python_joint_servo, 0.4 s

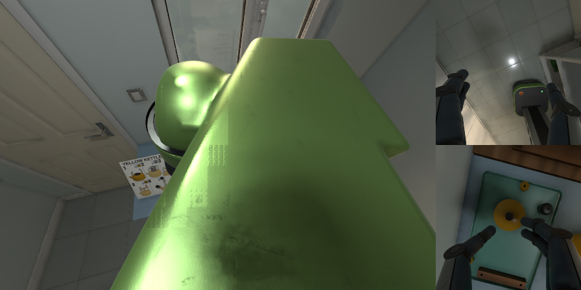R joints 91 15 65 23 -42 123, 74 -776 110, -20 -16 -97, -62 78 0, 41, tips 0 -30 146, 12 28 146, -12 29 147. L joints 13 27 65 39 -101 69, 624 265 208, 10 -2 -99, -18 -98 0, 126, tips 0 75 145, 12 -74 147, -12 -74 147. Torso joints 817. Base. Head -85 57. Camera 39 -73 1030, 5 -55 -83, -100 -9 0
right.servo_j([1.588, 0.262, 1.126, 0.401, -0.732, 2.147])
right.gripper.move(0.041)
right.move_thumb(0.000, -0.030, 0.146)
right.move_index(0.012, 0.028, 0.146)
right.move_middle(-0.012, 0.029, 0.147)
left.servo_j([0.221, 0.465, 1.127, 0.689, -1.766, 1.203])
left.gripper.move(0.126)
left.move_thumb(0.000, 0.075, 0.145)
left.move_index(0.012, -0.074, 0.147)
left.move_middle(-0.012, -0.074, 0.147)
torso.move(0.817)
base.move(0.000, 0.000, 0.000)
head.move(-1.483, 0.986)

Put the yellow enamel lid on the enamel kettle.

right.servo_j([1.587, 0.263, 1.095, 0.418, -0.701, 2.126])
right.gripper.move(0.042)
right.move_index(0.012, 0.029, 0.146)
